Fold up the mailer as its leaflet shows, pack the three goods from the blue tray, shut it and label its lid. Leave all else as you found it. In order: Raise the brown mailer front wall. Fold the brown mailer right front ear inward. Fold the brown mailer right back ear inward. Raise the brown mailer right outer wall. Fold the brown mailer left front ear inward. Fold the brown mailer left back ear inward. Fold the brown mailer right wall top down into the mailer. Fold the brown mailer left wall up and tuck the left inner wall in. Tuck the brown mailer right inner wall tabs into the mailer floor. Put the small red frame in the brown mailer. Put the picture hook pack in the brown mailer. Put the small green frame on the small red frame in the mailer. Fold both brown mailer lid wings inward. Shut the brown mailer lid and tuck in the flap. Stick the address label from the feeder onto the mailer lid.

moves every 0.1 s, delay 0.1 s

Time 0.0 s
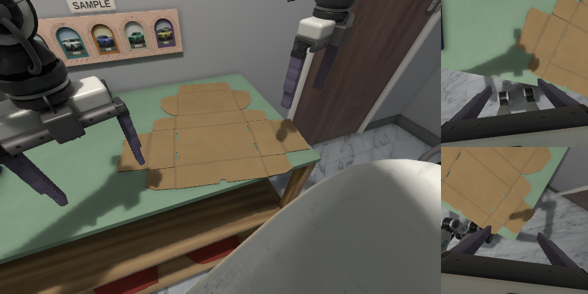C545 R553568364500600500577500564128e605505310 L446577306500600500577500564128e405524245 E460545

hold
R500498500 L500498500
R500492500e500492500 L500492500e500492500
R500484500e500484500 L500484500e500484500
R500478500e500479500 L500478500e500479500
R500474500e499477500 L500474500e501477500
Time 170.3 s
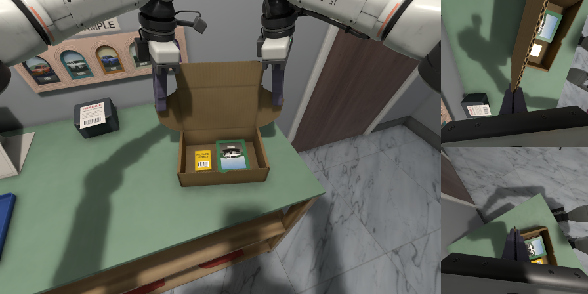C550 R539584361519598495464503407002e573525305 L461584355482598492550503414002e427524301 E498550

R496501491502518501500 L505501492502482499500
R495501491502519502500 L506501492502481499500
R495501491502519502500 L506501492502481499500
R494501492502518502500 L507501493502482498500
R494501492502518502500 L507501493502482498500
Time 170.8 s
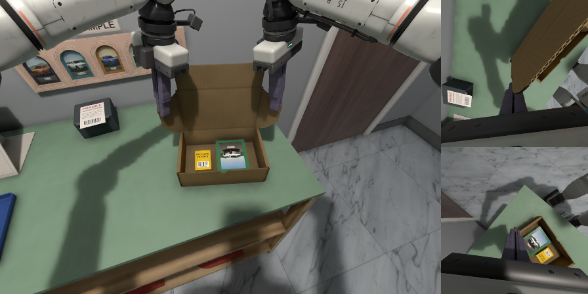C550 R537585356515599494434505425002e577525305 L463585350486599491577505436002e424526300 E498550

R494501492502518502500 L507501493503482498500
R493501492502518502500 L507502494503482498500e492499498
R493502493502518502500 L508502494503482498500
R493502494503518503500 L508502495503482498500
R493502494503518503500 L508502495503482497500
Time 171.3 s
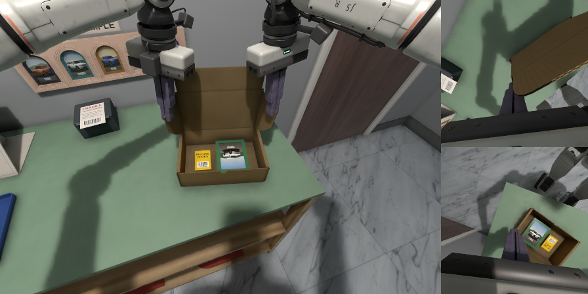C550 R533585352509599494413505452002e580526304 L467586347492599492594505465002e420526299 E498550

R492502494503518503500 L508502495503482497500
R492502495503518503500 L508502496503482497500
R492502495503517504500 L508502497503482497500
R492502496503517504500 L508502497503482497500
R493502495504516504500 L508502496504484497500e492498497
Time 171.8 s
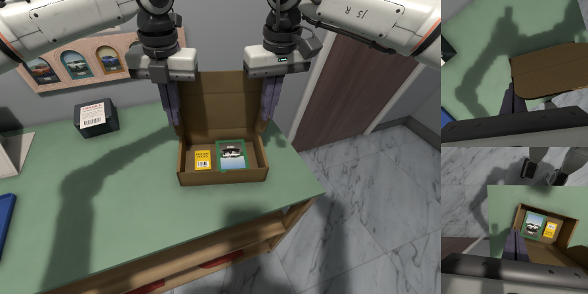C550 R529587349502600497401502483002e585528303 L471587344498600497600502499002e416528298 E498550

R497506492508509503500 L505506493509491499500
R501509488513501501500 L501509488514499501500
R502512486516499501500 L500512486516502502500
R502514486517499501500 L500514486517501502500
R502516487517500501500 L501516487517500502500
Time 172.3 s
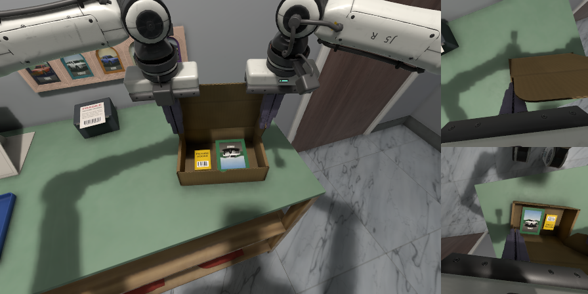C550 R528590344498598518400498497002e596530298 L474590340500598518599498512002e407528295 E498550

R501516488517500501500 L501516488517500501500
R501516490516500501500e513508492 L500516490516499501500
R500516492515500501500e511508494 L500515492515499501500
R501515493514500502500 L500514493514500501500
R500513494512500501500 L501513495513500501500
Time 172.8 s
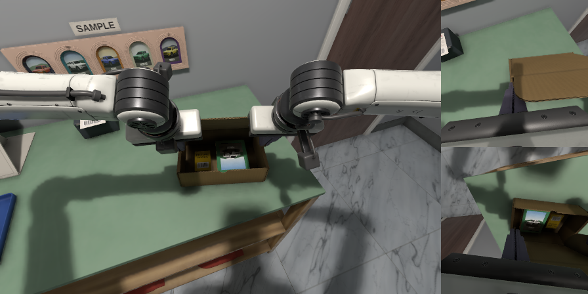C550 R529599338496587548400498495002e605534293 L474599334497587548599497511002e402532292 E498550

R500508497507500501500 L501507497
R500503499502500501500 L500502499502500500500
hold
hold
L500500500500500500522
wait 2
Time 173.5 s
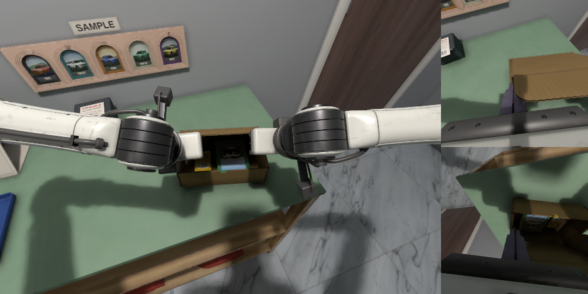C550 R529602337495581558400497495002e607538292 L474602332496581558599497510002e402535292 E498550

hold
hold
hold
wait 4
L500498499
Re501500500 L499488491499501501500e499489500
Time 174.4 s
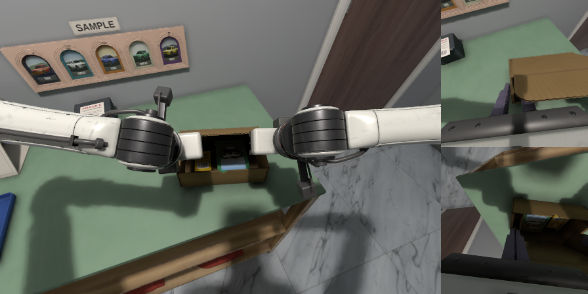C550 R529602337495581558400497495002e607538292 L474602332496581558599497510024e402535292 E498550

L495477483497502503500e497481498
L482472483495502502500e480480487
L471472489492501500500e468481477
L476468498491500500500
L490460507491500500500
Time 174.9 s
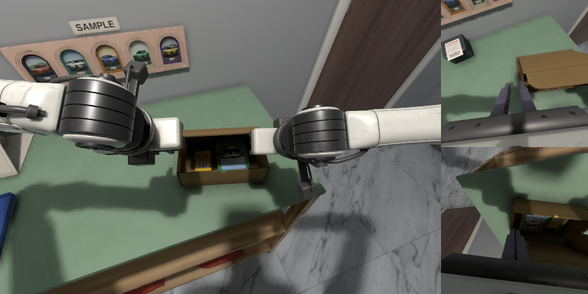C550 R529602337495581559400497495002e607538292 L466589326496586551600500508024e395527287 E498550

L503458510491500500500
L512461511492500500500
L527476507494500500500
L541490502495500500500e538488521
L548499499496500500500e544490521
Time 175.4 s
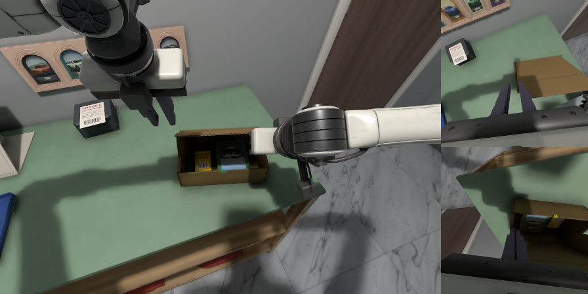C550 R529602337495581558400497495002e607538292 L473571330497592538600500507024e399517288 E498550

L548503498497500499500
L537507494498500499500
L525510492
L512508494
hold
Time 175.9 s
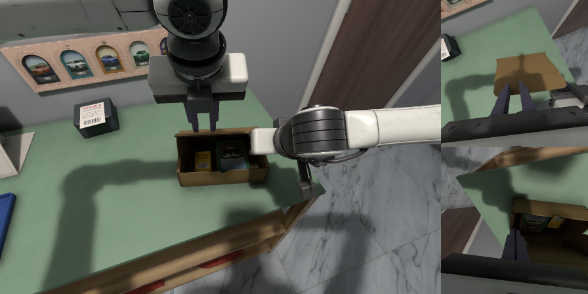C550 R529602337495581559400497495002e607538292 L491574327497594534600501508024e419515297 E498550

hold
hold
L500500500
hold
hold
L501500501
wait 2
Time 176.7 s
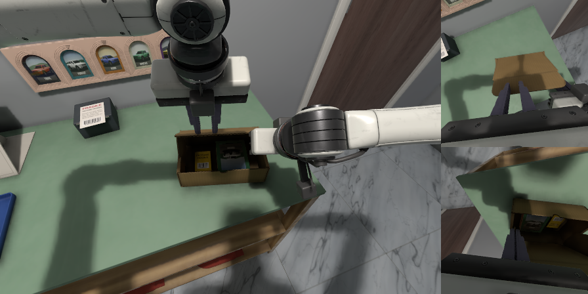C550 R529602337495581558400497495002e607538292 L493575327498594534600500507024e420516297 E498550

hold
R500500500500500500540
R500500500500500500540
R499500500500500500540
R499500500500500500540
R499500500500500501540
R500500500500500501534
hold
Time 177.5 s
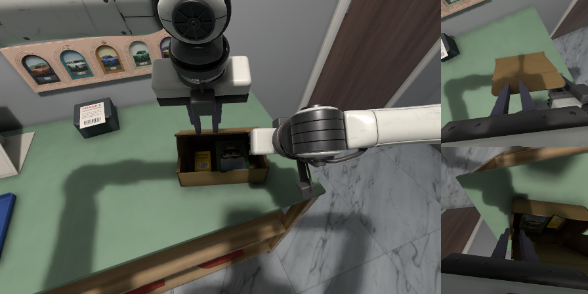C550 R529602337494581558400497495038e607538292 L493575327498594534600500507024e420516297 E498550

hold
hold
hold
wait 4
R501494496500499499500
R504483487499498497500
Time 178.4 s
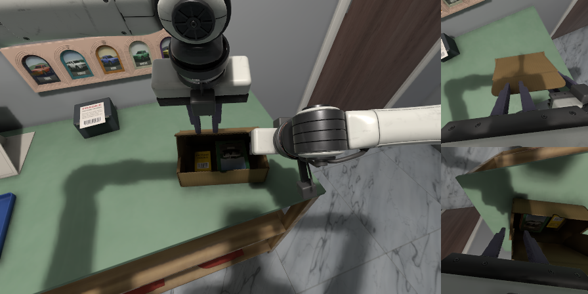C550 R529602336494581558400497495050e607538291 L493575327498594534600500507024e420516297 E498550

R513476484497498497500
R528477489494499498500
R535478498491499498500
R530478505489500499500
R518476512487500499500
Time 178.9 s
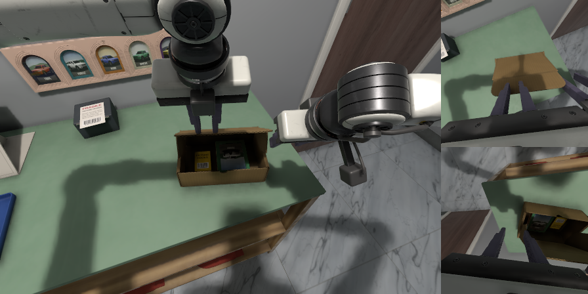C550 R540590332496587550400500492050e616531284 L493575327498594534600500507024e419516297 E498550

R507474518484500498500
R498475522484500498500e478481519
R492480522485500499500
R486492522488500499500
R478506523492500499500
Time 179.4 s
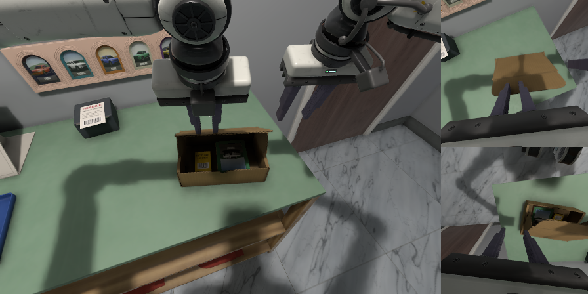C550 R541578342498597524400500492050e610523289 L493575327497594534600500507024e420516297 E498550

R471518524496501499500
R467524525498501500500
R465526525499500500500
R465527525499500500500
R464528524499500500500
